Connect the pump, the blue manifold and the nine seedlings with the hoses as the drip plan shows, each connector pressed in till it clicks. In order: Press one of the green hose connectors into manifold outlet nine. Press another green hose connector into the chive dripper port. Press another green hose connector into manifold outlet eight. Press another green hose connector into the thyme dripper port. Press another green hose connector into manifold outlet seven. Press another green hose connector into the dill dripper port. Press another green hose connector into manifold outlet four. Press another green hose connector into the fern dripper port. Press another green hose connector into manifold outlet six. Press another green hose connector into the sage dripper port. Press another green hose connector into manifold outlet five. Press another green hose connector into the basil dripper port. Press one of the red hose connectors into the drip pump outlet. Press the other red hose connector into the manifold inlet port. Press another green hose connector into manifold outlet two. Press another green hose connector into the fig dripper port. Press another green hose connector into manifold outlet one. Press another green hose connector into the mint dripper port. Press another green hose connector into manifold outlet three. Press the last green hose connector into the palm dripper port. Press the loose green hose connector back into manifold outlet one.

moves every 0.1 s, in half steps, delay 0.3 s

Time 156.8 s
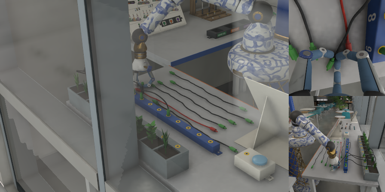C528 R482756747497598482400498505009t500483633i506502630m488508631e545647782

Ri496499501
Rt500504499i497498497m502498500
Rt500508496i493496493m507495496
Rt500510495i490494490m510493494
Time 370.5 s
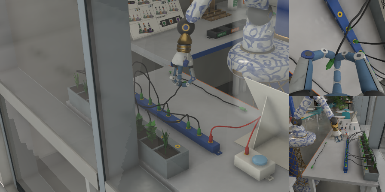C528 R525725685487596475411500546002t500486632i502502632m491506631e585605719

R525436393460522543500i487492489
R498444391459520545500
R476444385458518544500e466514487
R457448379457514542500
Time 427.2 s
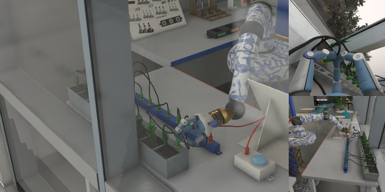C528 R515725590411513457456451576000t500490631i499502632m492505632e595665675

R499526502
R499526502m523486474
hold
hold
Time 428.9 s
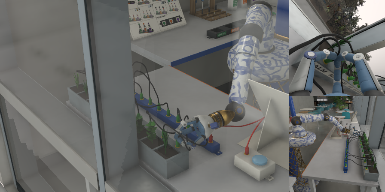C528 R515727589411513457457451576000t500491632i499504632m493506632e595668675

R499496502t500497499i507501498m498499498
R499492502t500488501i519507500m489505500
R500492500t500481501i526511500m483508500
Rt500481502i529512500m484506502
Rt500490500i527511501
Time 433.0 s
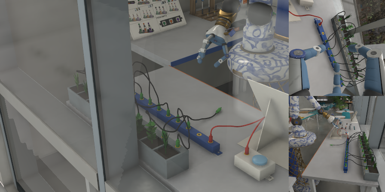C528 R550686663454565439411462527066t500459643i536521643m464520643e615588746

hold
hold
hold
hold
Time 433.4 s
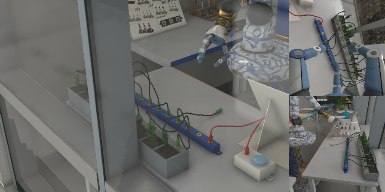C528 R550686663454565439411462527066t500459643i536521643m464520643e615588746

R491502487t500502498i498498497m502499497
R479512473500502500500t500506494i493496491m507496491
R477548465496506494500t500511490i490494490m510494490
R484584468494508489500t500511491i490494492m510494492
R501608487500512480500i497498497m503498497
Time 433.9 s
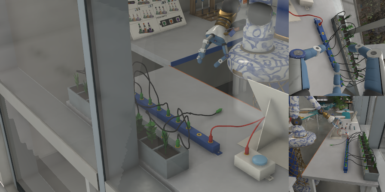C528 R549687663454565439411462527065t500460643i535521643m465520643e615588745

R520616509510514474500i497498499m503499499
R539614531519514469500t500502500i498499500m502499500
R547606541526514468500t500499503i492495496m508495496
R552600550530514468500t500493503i498499500m502499500
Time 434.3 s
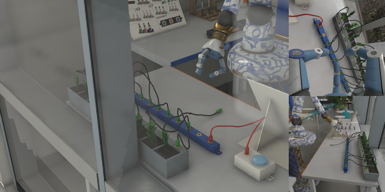C528 R546699657455566440411468531042t500471633i525515633m475514633e606593729

R553600553532514469500t500501499
R550596554533512471500
R546588552532510473500t500505498
R536564541522506481500
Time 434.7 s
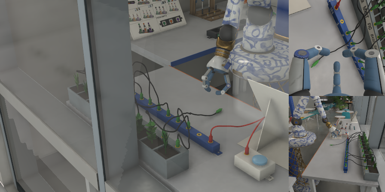C528 R556725665468585458409484538034t500471635i520511631m480511631e599599719

R522540528511502490500
R510518516
R504506506503500499500
hold
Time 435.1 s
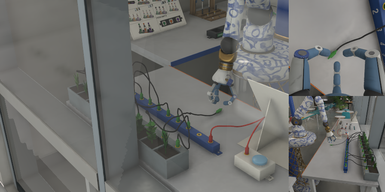C528 R565743675481595477410492542035t500474633i522513633m478513633e594606709

hold
hold
hold
R486510496499518497500t500503500i498499500m502499500
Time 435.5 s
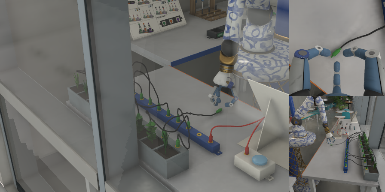C528 R567746678483597480410493542035t500474633i522513633m478513633e593607708

R475522493500536496500t500502499i498499499m502498499
R470528493501542494500t500505498i493496497m506496497
R472526494501540494500t500500499i499499499m501499499
R482528496500526496500t500503499i495497498m505497498
R494530499t500500501i501500502m500500502
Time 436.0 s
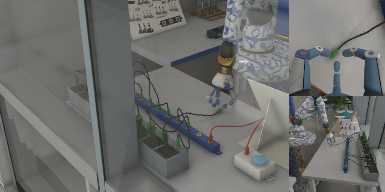C528 R564748677483597482415495553032t500476633i521512632m479512632e591610706

R500526500i500500501m500500501
R500520500t500503499i496498499m504498499
R501512498t500504501i497498501m503499502
Rt500504501i497498501m501499503
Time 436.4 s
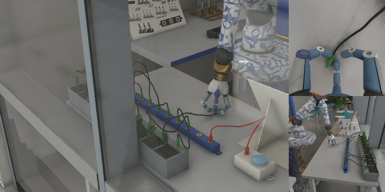C528 R560755676483598486427497568024t500478631i517510631m483509631e588615702

R502508496t500503502i497498502m500499504
R502508496t500503501i496498500m500498503
R502508496t500503501i495498500m500498503
R502508496t500503501i495497500m500498503
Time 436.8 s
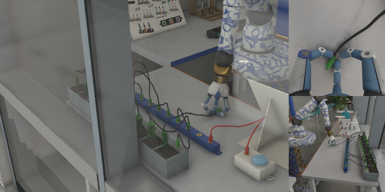C528 R561756676483598486427497568017t500482631i515508632m488509629e587617701

R502508496t500498501i496497500m496500503
Ri496497500
R500508496i495497500
R502508496
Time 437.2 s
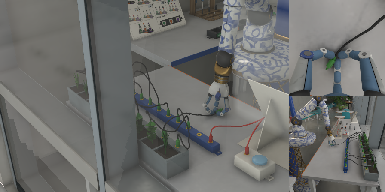C528 R561756676483598486427497568010t500485631i510506633m490508630e588617700

Ri495498500
Ri495497500
hold
Rt500502500i497498498m499498501
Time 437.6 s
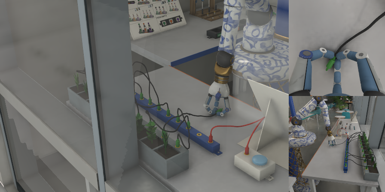C528 R561756676483598486427497568008t500484631i506503633m489508630e588617700

Rt500506498i494496494m504496498
R503506499t500509496i490494490m508493495
R503500499t500509496i489493490m508493495
R500496500
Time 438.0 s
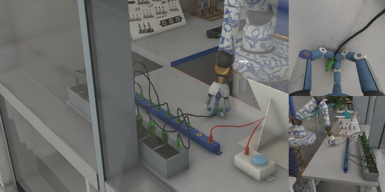C528 R561756676483598486427497568006t500483632i503502632m489508630e588617700

R500490500m507494495
R500480500t500506497i491494493m504496497
R500472500
R499464497i491494493
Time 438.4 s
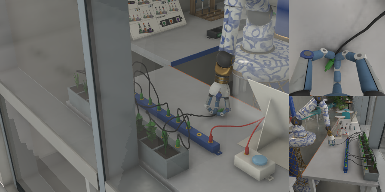C528 R562756675483598486427497568003t500486631i502502632m491506629e588617700

R495454491m505496497
R484432468497500505500
R471410443490500511500
R464404421476500528500t500507496i490494492m506495496
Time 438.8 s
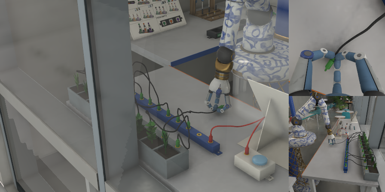C528 R561751675483597486427497568003t500486632i502502632m491506630e591612703

R457410412461500546500t500508496i489493491m507495495
R457416403452498557500t500509495i488492489m508494494e600502469
R456418400448498560500t500510495i487492489m509494493
R454416399445498563500
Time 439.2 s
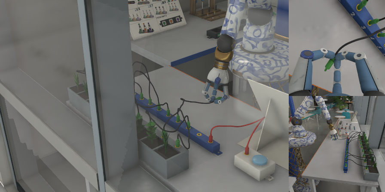C528 R556734665474594478427496568003t500486632i502502633m491506630e601604708

R452414403444500564500
R453414406444500564500t500510494i487491488
R457432412445498563500m510493492
R469504437460498543500e513618409
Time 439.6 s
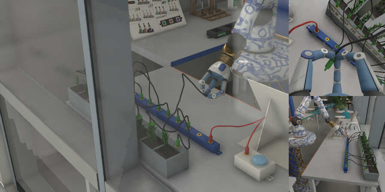C528 R546716643442564449429492570002t500487632i502502633m491507631e618607701

R485584466481500522500e501634412
R493628486493500510500e491638425
R495634496e487630443
R497608501
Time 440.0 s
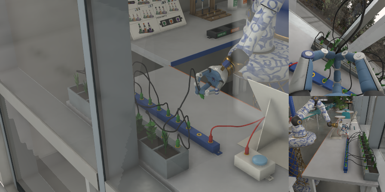C528 R537703626427518434432490573002t500487632i501503633m491507631e624624685

R501572503t500509495i488492489m509494493
R501534503t500509494i487491488m510493492
Rt500507496i491493491m507495495
hold
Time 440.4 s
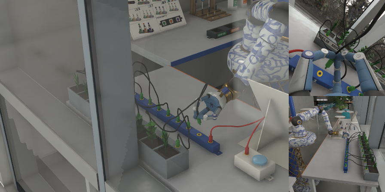C528 R536728624426513434433490573002t500487632i501503633m491507631e622649673

hold
Rt500504498i494494494m504497497
hold
Ri495495495m503497498
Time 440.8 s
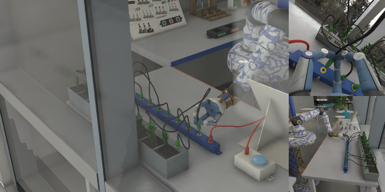C528 R536733624426513434433490573002t500487632i501503633m491507631e621653672

Rt500504498
hold
Ri494494494
Rm504497497
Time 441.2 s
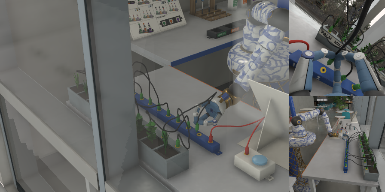C528 R536733624426513434433490573002t500487632i501503634m490507632e621653672

R501504503502500492500
R507512508505502474500
R509514509506502468500i495495495m503497498
R506506505503502479500
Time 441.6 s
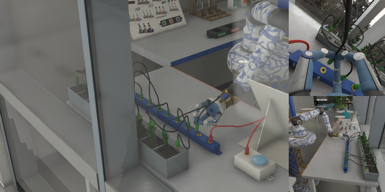C528 R536733624426513434433490573003t500487632i501503634m490507632e621653672

hold
R500500500i494494495
Ri493494494m504497497
hold
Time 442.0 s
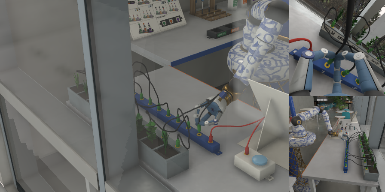C528 R538735625429527435433499574003t500487632i501503634m490506632e618645674

Rt500505497m505497497
R502498501
R505496503
R505498504
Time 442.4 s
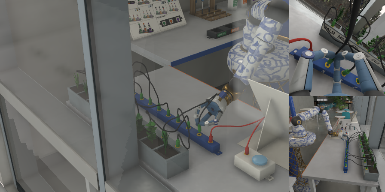C528 R538735625429527435433499574003t500487633i501503634m490506632e618645674

R499506502
R494512499
R493514497
R494512499
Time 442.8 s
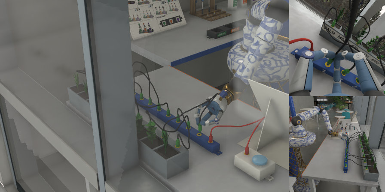C528 R538735626429527435433499574002t500487633i501503634m490506632e619645675

R494510499
R496508500t500506497i493494493
R500506500501500498500t500507496i491493491m506496495
R504506502499500497500i490492490m508495494
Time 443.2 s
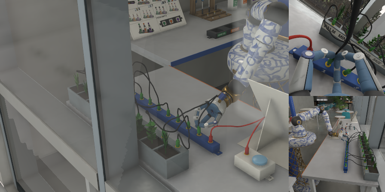C528 R537737625429527435433499574002t500487633i501503634m490506632e617647674

R505506503497500497500t500508495i489492489m509494493
R505506504t500509494i488491488m510494492
R503504503499500497500t500510494i487490487m511493492
hold
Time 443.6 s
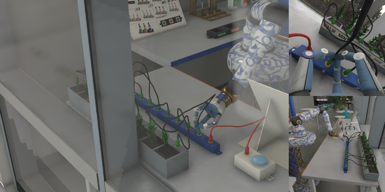C528 R537738625429527435433500574002t500487633i501503634m490506632e617648674

R502504501
Rm511493491e508508497
hold
hold
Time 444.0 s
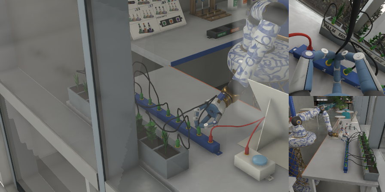C528 R537738626429527435433502574002t500487633i501503634m491506632e616647674

hold
hold
hold
R502504496517492525500
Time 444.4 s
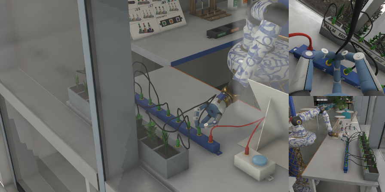C528 R537738626429527435433502574002t500487633i501503634m491506632e617648674

R501504494534486551500
R502504492541484563500t500510493i486490487
R500504496538486561500e558574489
R501502498525492540500
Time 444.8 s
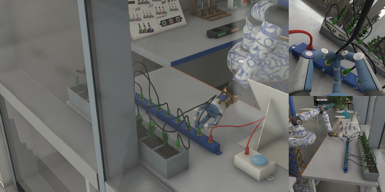C528 R537738626429524434431489571002t500487633i501503634m491506632e619649673

hold
R499504502503500503500t500510494i487491488m511494492
Rt500507496i491493492m507496495
Rt500504498i494495495m504498498
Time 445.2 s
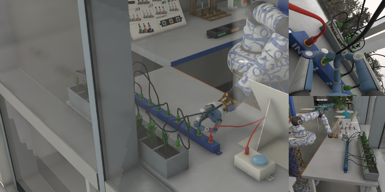C528 R538738624427514433435453560002t500487633i501502634m490506632e629662671

hold
hold
R500504500
hold
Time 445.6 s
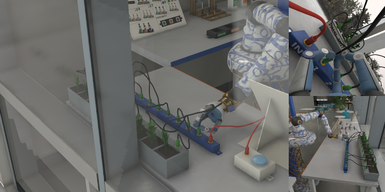C528 R538738624427513433436451559002t500487633i501503634m490506632e629662671

hold
R502504505
R505504509
R505506509
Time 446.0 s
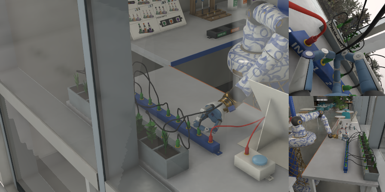C528 R538738624427513433436451559002t500487633i501503634m490506632e629662671

R502510505
R501516503
R499520502
R499522502t500505497i494494494m505497497
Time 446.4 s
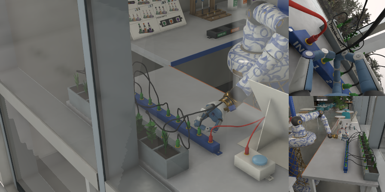C528 R539738625427513433436451559002t500487633i501503634m490506632e630662671

R499522502i493493493m506496496
R499516502502500501500t500506496
Ri491491492m507496495
Rt500507495i490491491m508495494
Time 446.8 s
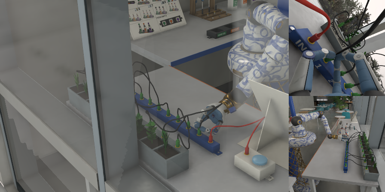C528 R539740625427513433436451560003t500487633i502504634m490506632e629664671

hold
Rt500507495i489490490m509495494
R498504504t500505496i494493493m506496495
R500496504t500504498i501497496m504498498
R501490503t500496499i511503498m496502500
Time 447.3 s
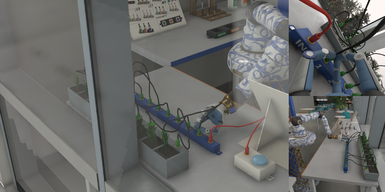C528 R539740625427512432436451560003t500488633i502505634m490506632e629664671

R499488502t500490499i518507498m491505500
Rt500485499i523509499m487507501
R500496500i522509500
Rt500495500i516507500
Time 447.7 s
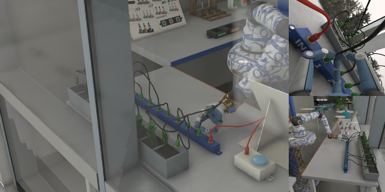C528 R539740626427514433436451559004t500487634i504505633m490505632e629663671

Ri503502501m498502500
Ri496499501
Rt500501500i493497501
hold
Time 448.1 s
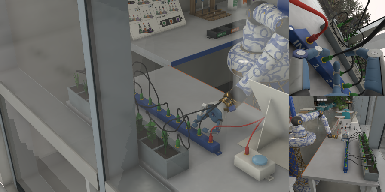C528 R539738626427513433436451559039t500473633i527514631m478512633e629662671

hold
hold
hold
hold
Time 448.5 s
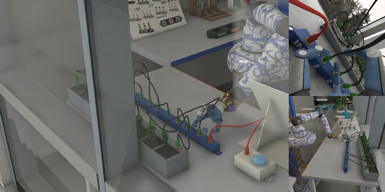C528 R539738626427513433436451559036t500474633i523513633m478513633e629662671

R503496508t500497500i502502500m497501500
R508492517
R517490530e516492503
R525490542e524490505
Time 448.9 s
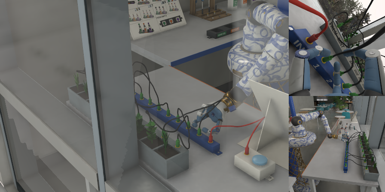C528 R539738626427513433436451559035t500474633i523513633m478513633e629662671

R533488557e526488505
R540486571e530490507
R544484582e530490507
R540482585501500498500t500498500i502501500m498501500e525486507
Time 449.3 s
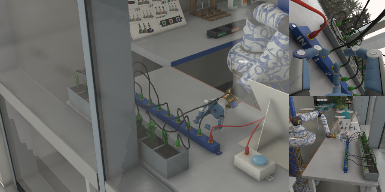C528 R541737630427513433436451559041t500471633i524514633m475514633e632660672

R524478573510500489500t500494503i507504505m494504505e513454510
R505476560522502477500t500491509i511506511m489506511
R496470557532502464500t500490510
R495466564541502455500m495503506
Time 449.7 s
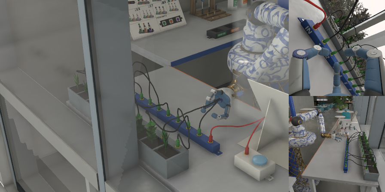C528 R549734645428514432436451559041t500471633i525515633m475514633e638657673

R495464568545500450500t500495504e432316599
R495466568546500448500t500498501e425326628
R495470559544500452500t500500499e423354638
R495474548538498460500t500500499e426392631
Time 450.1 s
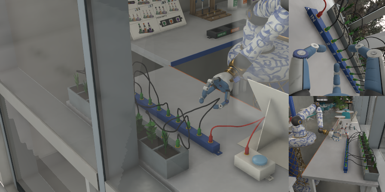C528 R551728660434543439425455549065t500460643i536521643m464520643e632632681

R494478532527498471500e440432600
R494484522517500482500e457460568
R496490509e474480537
Re489492515
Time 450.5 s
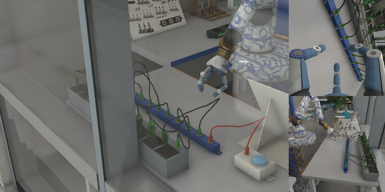C528 R551723672453577456413469537066t500459643i536521644m465520644e618603706

hold
hold
hold
hold
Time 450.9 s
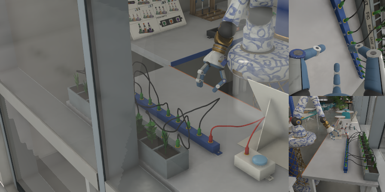C528 R550721675460583462410473535066t500458644i536521644m465520644e613598715

hold
hold
hold
hold
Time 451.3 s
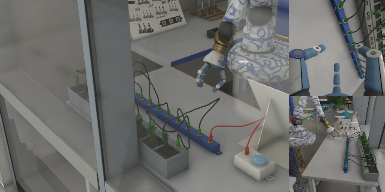C528 R550721675460584462410473535066t500458644i536521644m465520644e612598715

hold
hold
hold
hold
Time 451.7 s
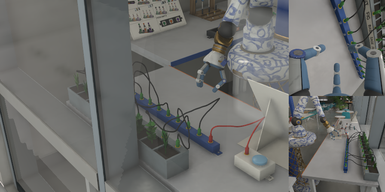C528 R550721675460584462410473535066t500458644i536521644m465520644e612598715

done
